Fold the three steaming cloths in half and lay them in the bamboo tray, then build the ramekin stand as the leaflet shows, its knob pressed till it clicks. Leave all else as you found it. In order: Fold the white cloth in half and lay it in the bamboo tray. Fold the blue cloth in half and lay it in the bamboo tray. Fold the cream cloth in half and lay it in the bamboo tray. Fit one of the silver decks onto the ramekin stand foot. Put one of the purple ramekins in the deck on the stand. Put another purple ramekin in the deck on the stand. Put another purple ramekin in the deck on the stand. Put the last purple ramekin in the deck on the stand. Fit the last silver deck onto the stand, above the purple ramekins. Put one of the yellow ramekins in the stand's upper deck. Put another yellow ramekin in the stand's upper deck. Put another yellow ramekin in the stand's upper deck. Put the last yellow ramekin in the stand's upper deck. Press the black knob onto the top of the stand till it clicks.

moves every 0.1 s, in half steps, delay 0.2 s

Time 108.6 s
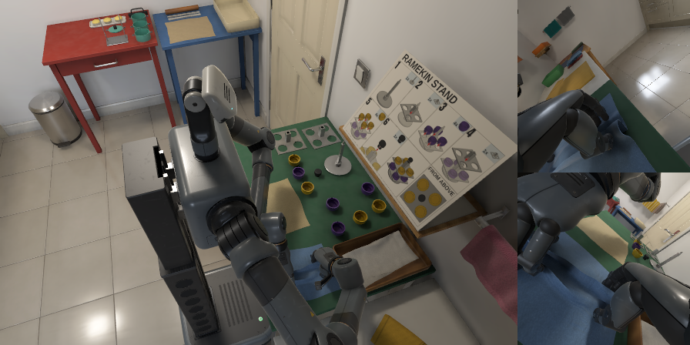C550 R550783375500600500470500595029t517527623i526571624m506573624r485573621e529688288 L514782366501600499469501595018t518463620i526430624m506427623r485426621e498727479

Rt500488501 Lt499509504i500500501m500503501r501507500
Rt499488501i500503501 Lt499509504i500499501r501506499
Lt499507503i500499501
Rt499490501i500501501 Lt499505502r500503500
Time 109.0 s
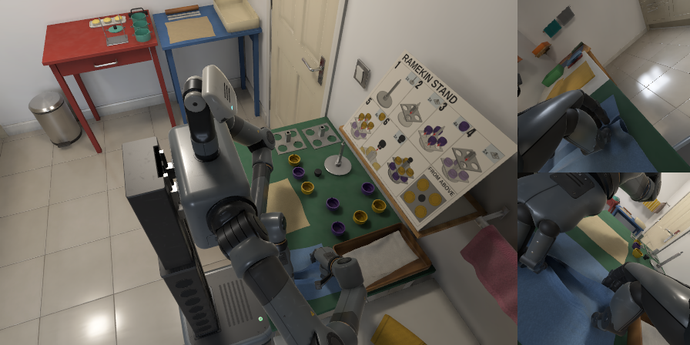C550 R550783375500600500469500595040t517520623i526577624m506576624r485575621e529688288 L514782366501600499469501595010t518461620i525436623m506433623r486434621e498727479

Rt500499501i500498500m500497500r500497500 Lr500502500
Rt500506500i500496500m500499500r500496500 Lt499507501i500497500m500499500r500499500
Rt501519497i499490498m500495499 Lt499511502i501494501m500496501r499493500
Rt502530492i499483496m500492498r500497500 Lt499513502i501493501m500495501r499491500
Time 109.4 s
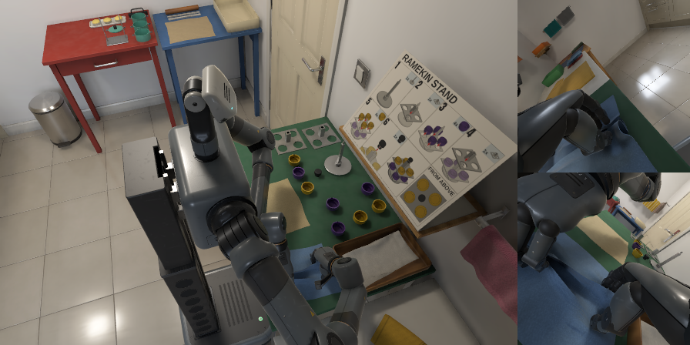C550 R550783375500600500470500595042t517517624i526576625m506575624r485574621e529688288 L514782366501600499469501595013t517464622i525436624m506434624r486438621e498727479

Rt503532491i499482496m500491498r500497500 Lt500513502i501493501
Rt502520494m500493499r500495500 Lt500512501m500497500r500496500
Rt499479505i501511503m500503502r500502500 Lt500512501i501494501
Rt498472507i501515504m500506503 Lt500510500m500498500
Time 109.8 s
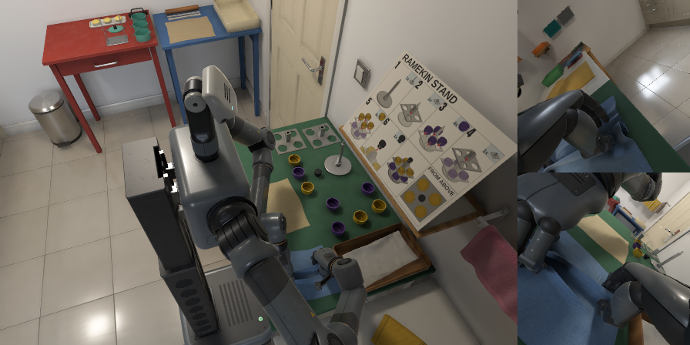C550 R550783375500600500469500595002t519545617i525560622m506568623r485569621e529688288 L514781366501600499469501595026t517473623i526431624m506430624r485429621e498727479

Rt498474505i501516503m500507502 Lt500508500
Rt499487502i501514502m500506502 Li500495500m500500501
Rt499491501i501511501m500504501 Li501494500
Lt500496500i500501500m500501500r500505500
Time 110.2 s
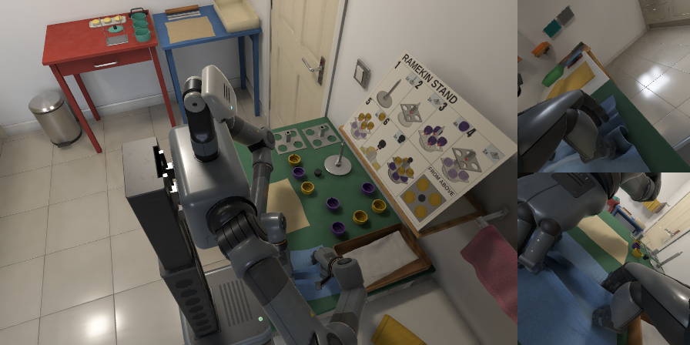C550 R550783375500600500470500595031t517524623i526571625m506572625r485572621e529688288 L514781366501600499469501595037t517482623i526430625m506428624r485428621e498727479

Rt499493501 Lt500488499i499507499m500502499r501506500
Lt501480497i499512498m500504499
Rt500500501i500498500m500497500r500497500 Lt502473493i499515496m500506498
Rt500503500i499494499m500496499 Lt503471491i499514496m500508498r500502500
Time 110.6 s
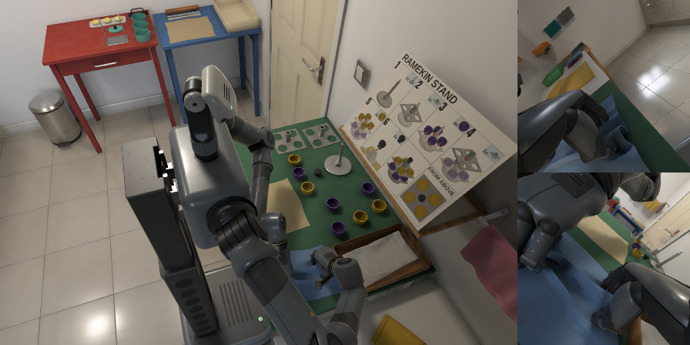C550 R550783375500600500470500595037t517522623i526576625m506573625r485572621e529688288 L514782366501600499469501595033t517480623i526431624m506429624r486433621e498727479

R501508497i499493500m500496500 Lt502484495i499510498m500508499r500504500
Rt500508498i500494499m500497499r500496500 Lt500498500i500503500m500505500r500505500
R500508500t501519495i499490497m500495498 Lt500496499i499506499m500504500r500505500
Rt503530490i499483495m500492497r500496500 Lt500498500i500505499r500505500
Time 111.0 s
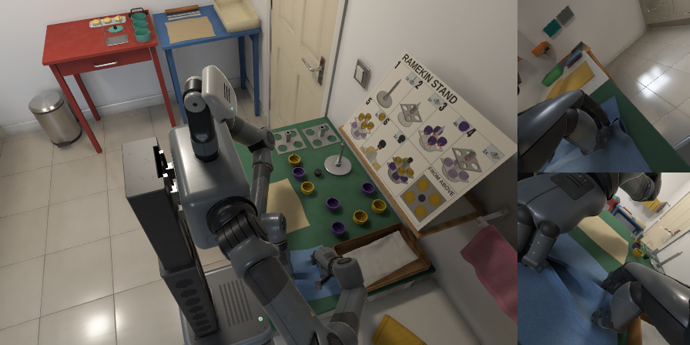C550 R550783375500600499470501595032t517523624i526572625m506570625r485569621e529688288 L514782366501600499469501595000t518457618i525443622m506437622r486436621e498727479

Rt503527490i499483495m500492497 Lt501491497i499509498m500505499r500504500
Rt502516494i499488497m500494499r500497500 Lt501491497r500504500
Ri499491498m500495499r500497500 L500504500t501493498m500503500
Rt501510496m500495499r500496500 Lt501496499i499506498r500503500
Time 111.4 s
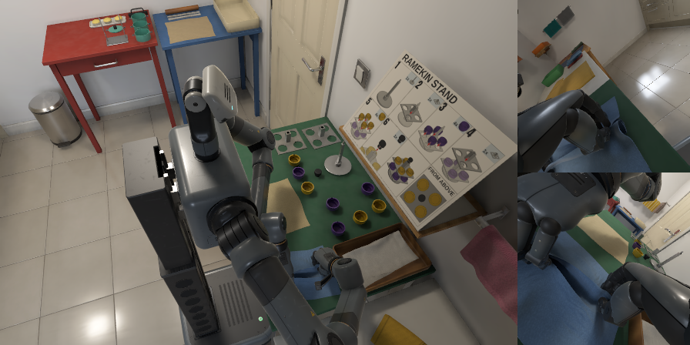C550 R550783375500600500469500595000t519546617i525560622m506562622r486565621e529688288 L514782366501600499469501595000t518457619i524444623m506441622r486442621e498727479

Rt501511496i499489497m500494499r500496500 Lt502487495i499511496m500504499
Rt501512495i499488496m500494499r500496500 Lr500502500
Rt501513495i499487496m500493499 Lt502483493i499513495m500505499
Rt501514494m500493498r500497500 Lt503482492i499514495m500505499r500502500
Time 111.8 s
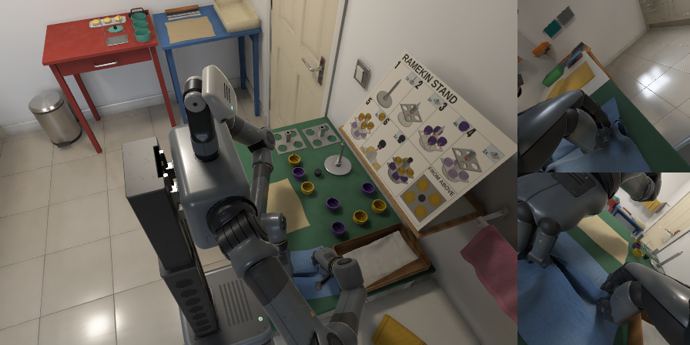C550 R550783375500600500470500595000t519547618i525560623m506560623r486560621e529688288 L514782366501600499469501595000t518457620i524444623m506443622r487445621e498727479

Ri499486495 Lt503481491i499515494
Rt502515493i499486495m500492497r500498500 Li499515494m500505498r500502500
Rt502516493i499485495r500498500 Lt503483492i499516493m500506497r500502500
hold
Rm500493497 Lr500502500
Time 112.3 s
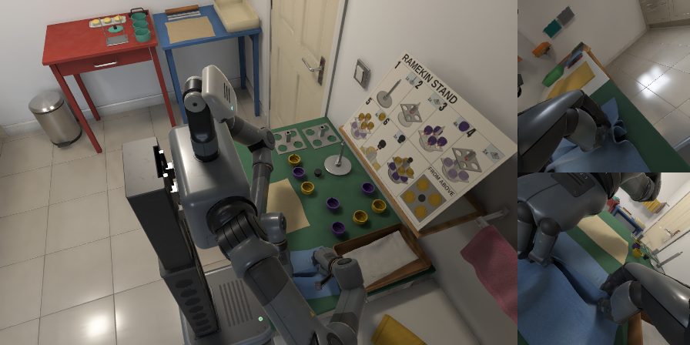C550 R550783375500600500470500595000t519546619i525560623m506558624r487557621e529688288 L514782366501600499469501595000t517453619i524446624m506445623r487447621e498727479

R500504500t502517492i499484494m500492497r500499500 L501504502t504483492i499516493m500507497
R500500500 L501500502
R500492500r500499500 L501492502
R500482500t502517492i499483494m500493497r500498500 L501484502i499516493r500501500
R500472500 L500474500t505484492i499516493
R500468500t502518491 L499472498m500506498e514486501
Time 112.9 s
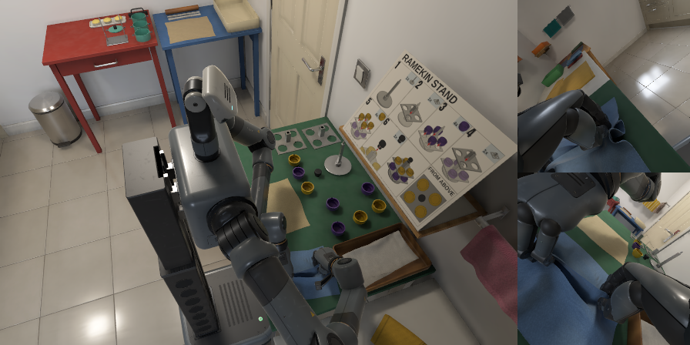C550 R550782375500600500470500595000t519547619i525560624m506556624r487555621e529688288 L514781366500600499469501595000t515451619i524447624m506447623r487449621e499727479

R500468500i499482493m500492497 L497472499
R500470500t502519491 L500474500i499516493r500501500
R500476500r500499500 L500478500t505483491
R500484500 L500484500i499517492m500506497
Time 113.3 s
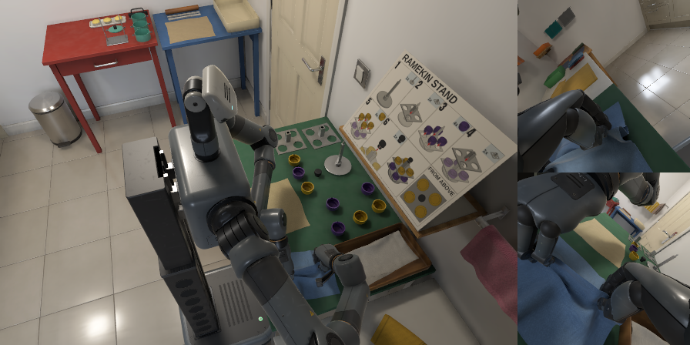C550 R550776375500600500470500595000t519547620i525559625m506556624r487553621e529683287 L514775366501600499469501595000t515451619i524447624m506447623r487450621e501724480

R500492500m500492496 L500492500
R498496501t502520490
hold
R500500500i498481492 L500500500
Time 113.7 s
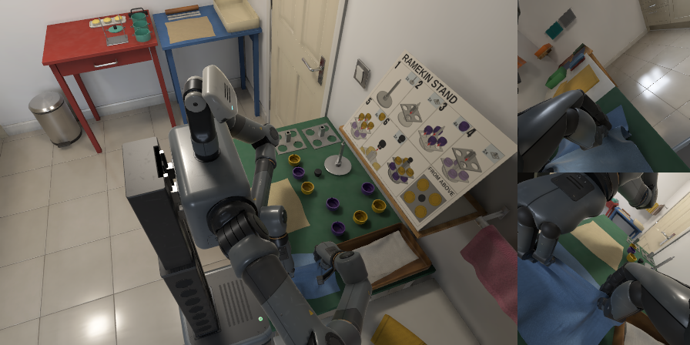C550 R550772375500600500469500595000t519547620i525560625m506556624r487552621e528681286 L514772366501600499469501595000t515452619i524448624m506447623r487451621e502723480

Rr500499500
R500498500 L500496500
R502492499502500499500 L503492501497502499500
R506484499504502500500 L506484499495502498500
R509474500506502499500 L509476500489502497500
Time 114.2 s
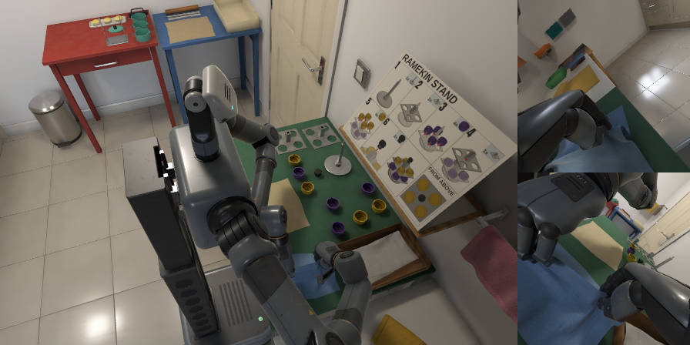C550 R550772375500600500469500595000t519547620i525560625m506556624r487551621e528680286 L514771366501600499469501595000t515452619i524448624m506447623r487451621e502723480

R511466499507502501500 L511468499486502496500
R512464498507504501500 L513464500486504496500
R513462500509504500500 L513464500486504496500
R514464497509504500500 L515464499487502498500
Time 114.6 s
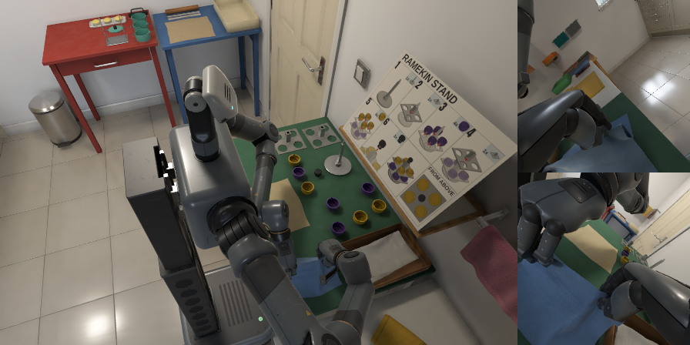C550 R552766374500600504471496596000t519547620i525560625m506556624r487551621e526677285 L516765365503600491471510595000t515452619i524448624m506447623r487451621e502722483

R516464496511502499500 L516464496489500497500
R518464495510500497500 L518466495492500498500
R518466495510500497500 L520466494495500498500
R519466497511500499500 L520466494495498498500
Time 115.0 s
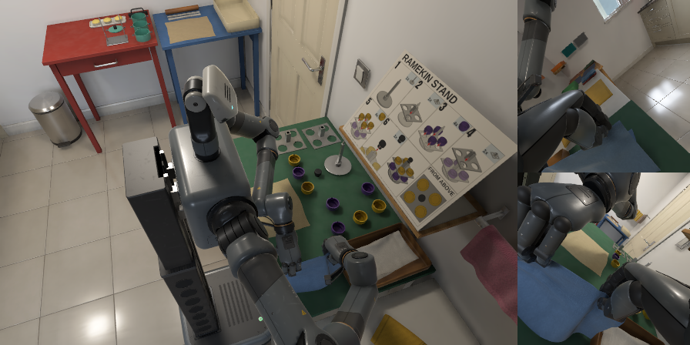C550 R555757374501599512473489596000t519547620i525560625m506556624r487551621e523672283 L519758364505598482473519594000t515452619i524448624m506447623r487451621e502720486

R520466494511498499500 L521466493495498498500
R522466495511498499500 L522466495495498498500
R520468496509498500500 L520466496496498497500
R518470495509498500500 L519468497497498499500
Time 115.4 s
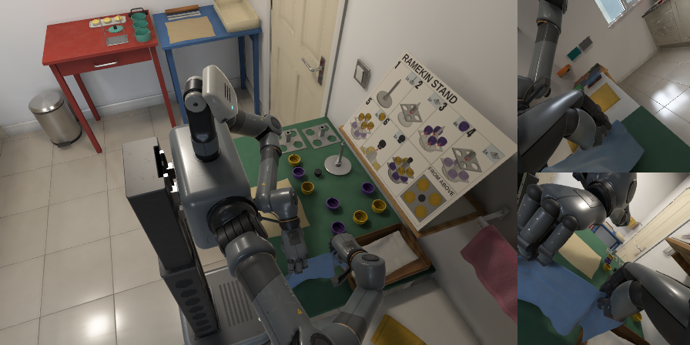C550 R560750373503598519472482594000t519547620i525560625m506556624r487551621e521668282 L524750363507597478472523593000t515452619i524448624m506447623r487451621e504717486

R516474496508500498500 L516474496497498499500
R510484497506500499500 L512482496497498499500
R504490500 L505490497
R502496499
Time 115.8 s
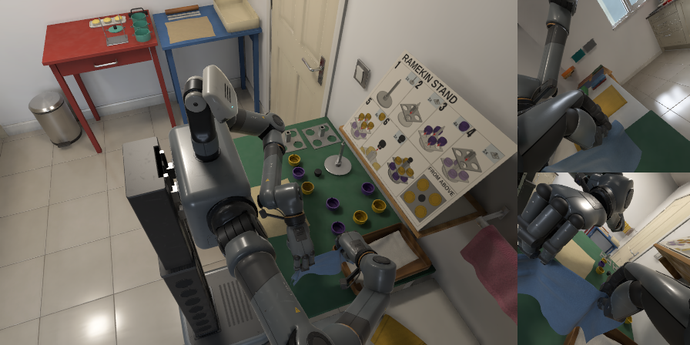C550 R563744373503597525471477593000t519547620i525560625m506556624r487551621e520666282 L528744362508597476471525592000t515452619i524448624m506447623r487451621e507715485

hold
hold
hold
hold
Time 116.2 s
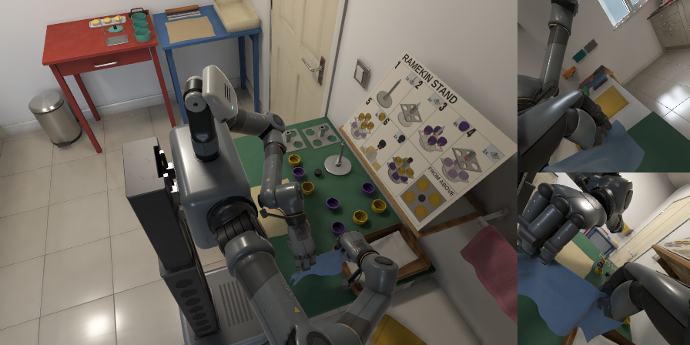C550 R564743373503597526471476593000t519547620i525560625m506556624r487551621e520665282 L528743362508597476471526592000t515452619i524448624m506447623r487451621e507715485

hold
hold
hold
R504500495 L506500494499500498500
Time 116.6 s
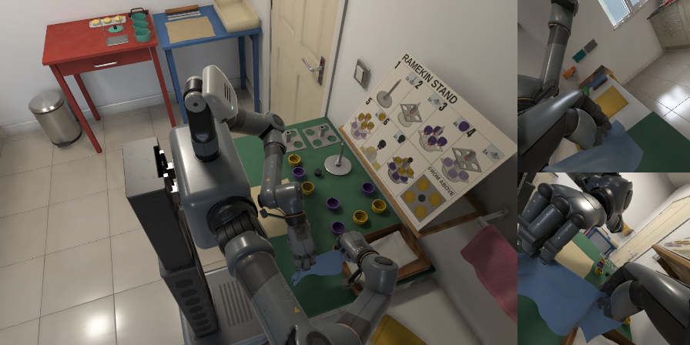C550 R564743373503597526471476593000t519547620i525560625m506556624r487551621e520665282 L528743362508597476471526592000t515452619i524448624m506447623r487451621e507715485

R512500489501500497500 L511500487498498496500
R522502477502500495500 L522502477497496495500
R530502466501500493500 L531502465494496492500
R536502461501500493500 L537502458493496490500
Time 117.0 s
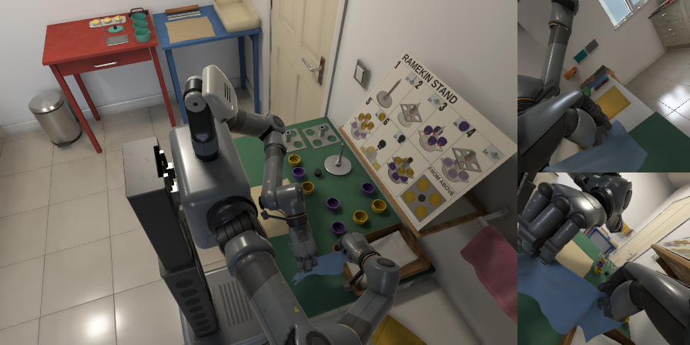C550 R566743371504596526470476592000t519547620i525560625m506556624r487551621e520665282 L530743360510596475470527592000t515452619i524448624m506447623r487451621e507715484

R539502459501498493500 L538502457494494489500
R539502459501498493500 L538502457494494489500
R539504459500500491500 L540502456494494489500
R539504463500500491500 L540504461494496489500
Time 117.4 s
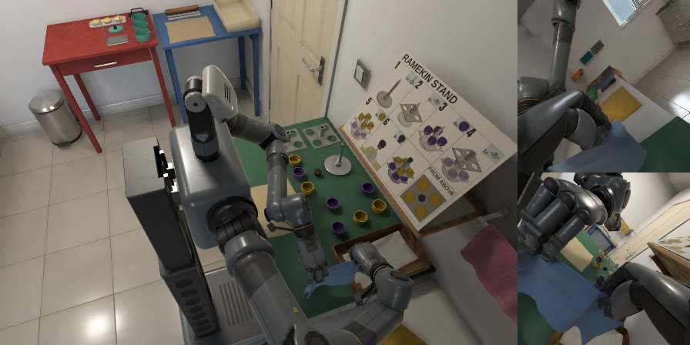C550 R574743362509596527468477592000t519547620i525560625m506556624r487551621e519664282 L538744351517594472469533589000t515452619i524448624m506447623r487451621e509719476

R540502469501500493500 L541504467494496489500
R542502478501500493500 L543502475494494492500
R546504485499500494500 L548502484495494491500
R550504496498500492500 L551504493495496491500e508494489
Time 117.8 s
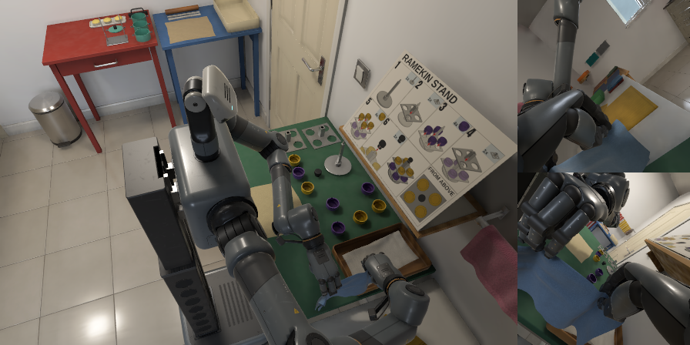C550 R582744355514595528467478592000t519547620i525560625m506556624r487551621e519666282 L547744343525592469469538587000t515452619i524448624m506447623r487451621e509721467

R552502504500500491500 L551504502496498493500e512490496
R554502512501502493500e528528515 L554504512499498494500
R554502517501502493500 L556504516499498494500
R556502520501500493500 L558502519497496495500
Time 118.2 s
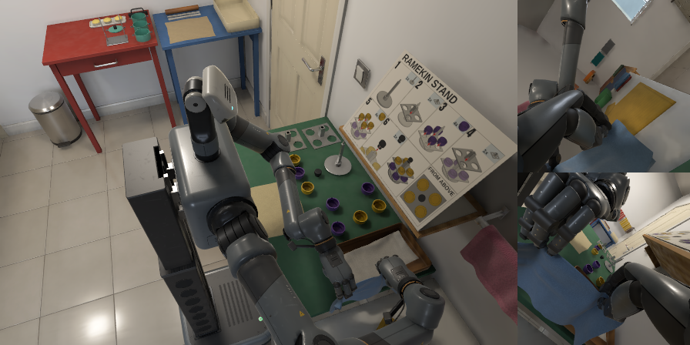C550 R594745354520594528466480592000t519547620i525560625m506556624r487551621e523673283 L559745341530590467468542585000t515452619i524448624m506447623r487451621e511720464

R556504520501502493500 L556504520497496495500
R557504517501502493500 L555504518499498494500
R555502518501502493500 L557502517499498494500
R555502518500502491500 L558502519498498492500
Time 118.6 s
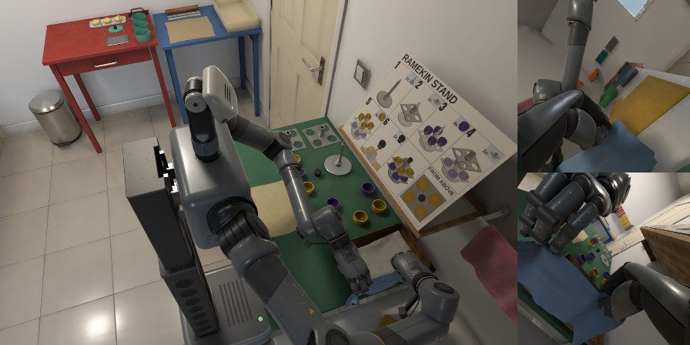C550 R606746358524593528466481592000t519547620i525560625m506556624r487551621e531680288 L571746345534588467468544584000t515452619i524448624m506447623r487451621e513718464

R556504520500502491500 L556504520499498494500
R554506521501502493500 L556506520500498496500
R552508522499500494500 L554510521502498499500
R549512524496500493500 L551512523503500501500
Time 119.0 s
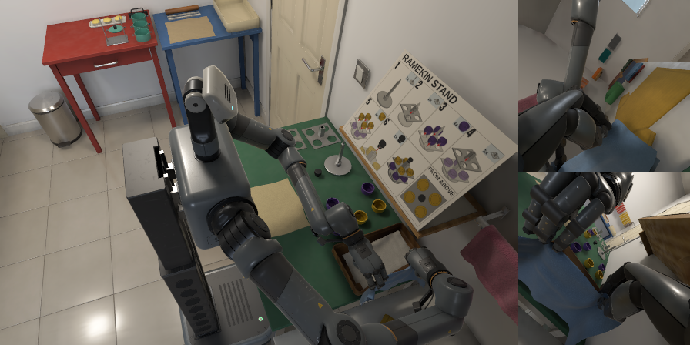C550 R619747362529591528466482592000t519547620i525560625m506556624r487551621e538686294 L584747349539586467469546583000t515452619i524448624m506447623r487451621e515715464

R544512524 L544514524505500502500
R531510520498502496500 L533510519505500502500
R518506513498502496500 L520506512504500503500
R507502505
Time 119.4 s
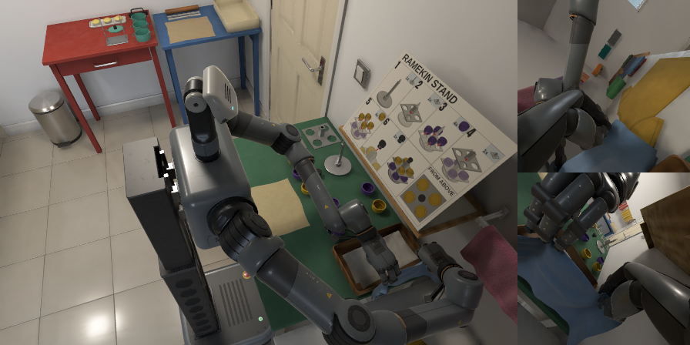C550 R629750366532591527465485593000t519547620i525560625m506556624r487551621e546690303 L594750354538587469469543584000t515452619i524448624m506447623r487451621e520708464

R500500500499500498500 L501500502
hold
R500500500
hold
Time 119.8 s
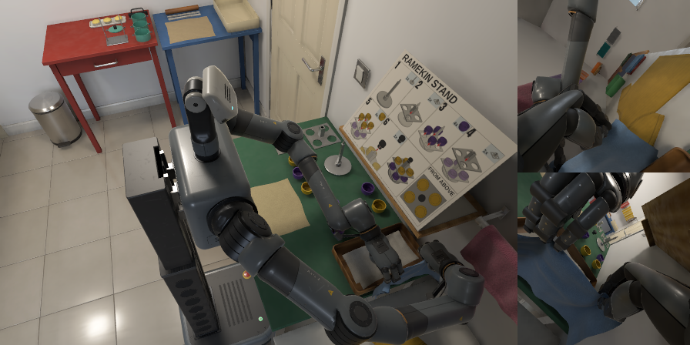C550 R631750367534590526466486593000t519547620i525560625m506556624r487551621e547691306 L596750355537588470468542585000t515452619i524448624m506447623r487451621e521705463

hold
hold
hold
hold
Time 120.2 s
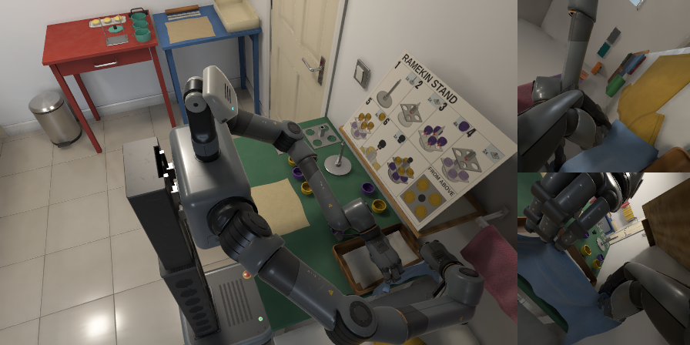C550 R631750367534590526466486593000t519547620i525560625m506556624r487551621e547691306 L596750355537588470468542585000t515452619i524448624m506447623r487451621e521705463

hold
hold
hold
hold
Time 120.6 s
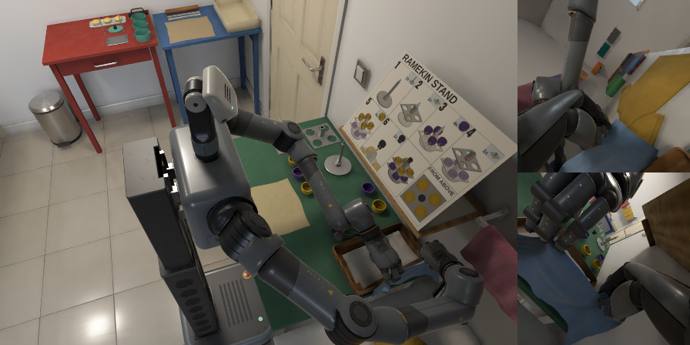C550 R631750367534590526466486593000t519547620i525560625m506556624r487551621e547691306 L596750355537588470468542585000t515452619i524448624m506447623r487451621e521705463

R497502504 L497502504501500502500
R498506508498502501500 L496506509504502503500
R494512514 L494512519506504503500
R492518520496504502500 L493518526509504504500
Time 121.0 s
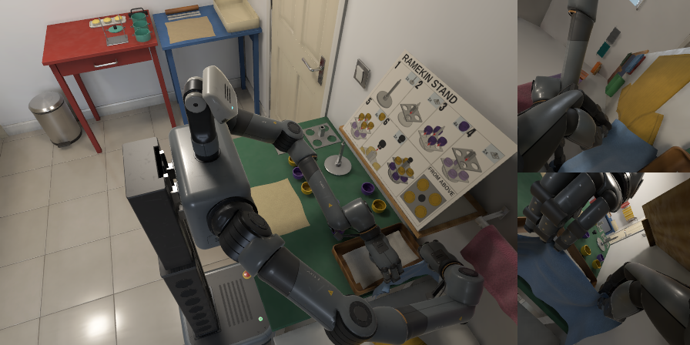C550 R630751368534590526466486593000t519547620i525560625m506556624r487551621e547691306 L596751355537588471468542585000t515452619i524448624m506447623r487451621e521705463

R491522525496504500500 L491522530512504505500
R490522528496504500500 L489522531512506505500
R489522526496506502500 L487522532512506505500
R489522526496506502500 L489522531512506505500e511454512
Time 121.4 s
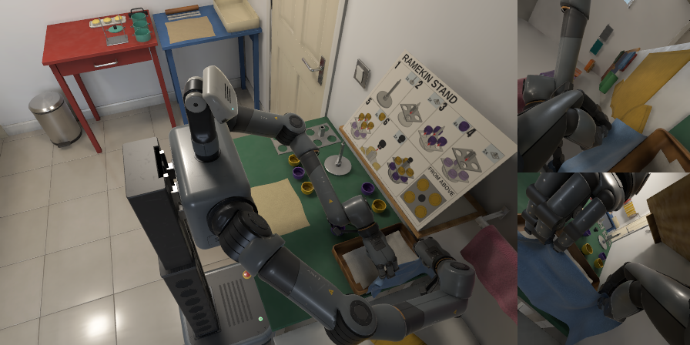C550 R629755372534591522468489594000t519547620i525560625m506556624r487551621e548692306 L594755361533591476470534589000t515452619i524448624m506447623r487451621e523700467

R489524526495504503500 L488522529510506506500
R491522525495504503500 L489520531511506508500
R491522525495506503500 L489522531511506508500
R489522526495506503500 L489522531510506506500
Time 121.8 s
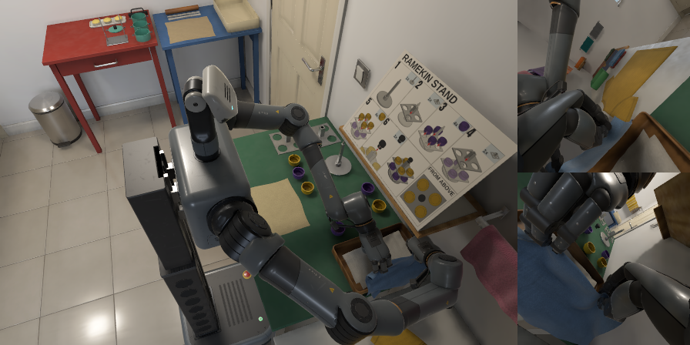C550 R627760378533593518472491596000t519547620i525560625m506556624r487551621e548693308 L591760368529594482473526593000t515452619i524448624m506447623r487451621e525691469

R489520526493506504500 L489522531508508507500
R491520525494506506500 L489520531509508509500
R492522527494504506500 L489520531509506509500
R489522526493504504500e505502513 L489520531508504507500e509422441
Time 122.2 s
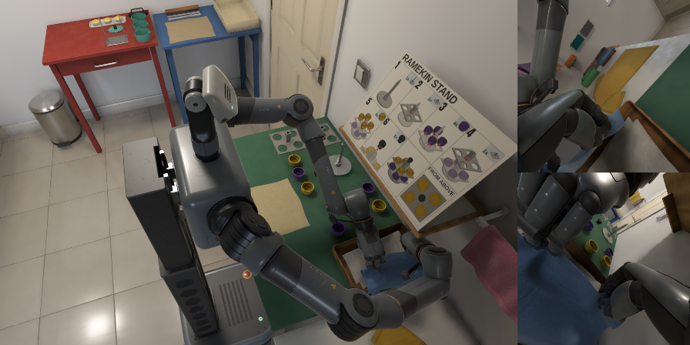C550 R625765383531594512477495597000t519547620i525560625m506556624r487551621e550694310 L589765374523596487477518596000t515452619i524448624m506447623r487451621e528681468

R490520528493504504500e510498519 L491518534509504504500
R488520529492504506500 L488520533507504505500e500470470
R489518531493504504500 L487518532507502505500e501492493
R490518528493502504500 L488520529506502506500e499500503
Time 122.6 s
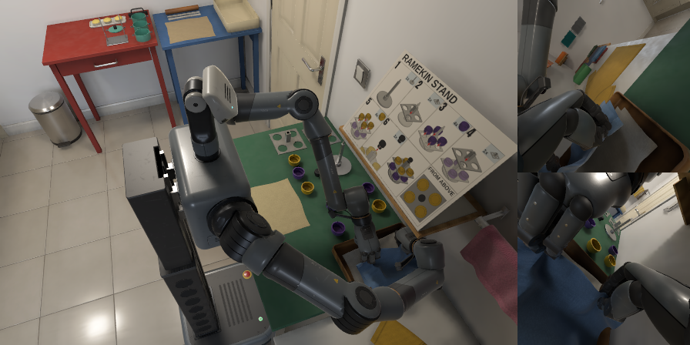C550 R623770389527596506480499598000t519547620i525560625m506556624r487551621e552694315 L586770381518598493480511597000t515452619i524448624m506447623r487451621e530665457

R492512520495502503500 L491514521504504503500e501502502
R497508511496502502500 L493510513e500500500
L496504505501500502500e500500500
R498500501 L498500501
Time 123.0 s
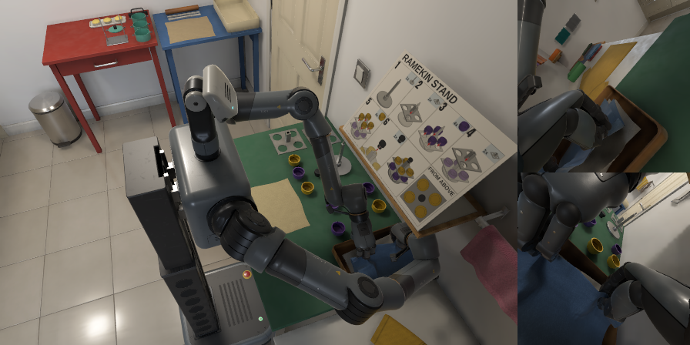C550 R621773394525597501482503598000t519547620i525560625m506556624r487551621e554694319 L584773387516599495482507598000t515452619i524448624m506447623r487451621e530664457

hold
hold
hold
hold
R499498503 L498500501
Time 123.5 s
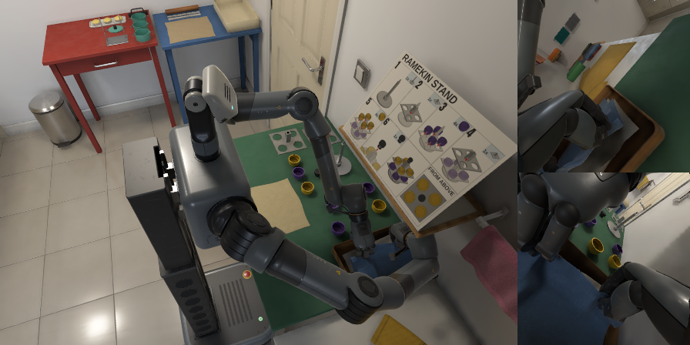C550 R621774394525597501482503598000t519547620i525560625m506556624r487551621e554694320 L584774387515599496482507598000t515452619i524448624m506447623r487451621e530664457

R497500504 L497500504
R493500508 L494500510
R490502512 L491500514
R491500514 L491502514
R491502514 L490502512
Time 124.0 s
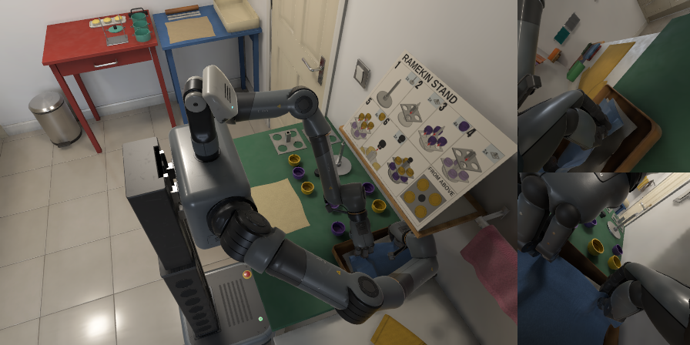C550 R620774395525597501482503598000t519547620i525560625m506556624r487551621e554694320 L583774389515599496482507598000t515452619i524448624m506447623r487451621e530664458

R494502510 L493502508
R497500506 L496500505
R497500504
R498500501 L498500501
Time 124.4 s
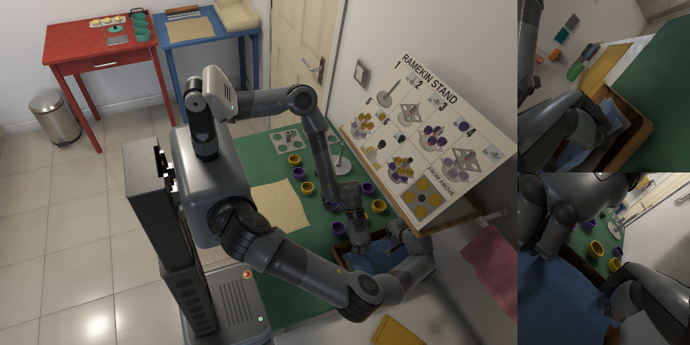C550 R618774398525597501482504598000t519547620i525560625m506556624r487551621e555694320 L582774391515599496482507598000t515452619i524448624m506447623r487451621e530665462

hold
hold
R498500501t502519490
R499500503500498500500t501513494i499485494m500494497r500502500 L499500503t504488495i499512495m500504499r500498500
R497500504t499497500i500495498m500502499r499507500 Lt502504501i500499498m500495500r499493500
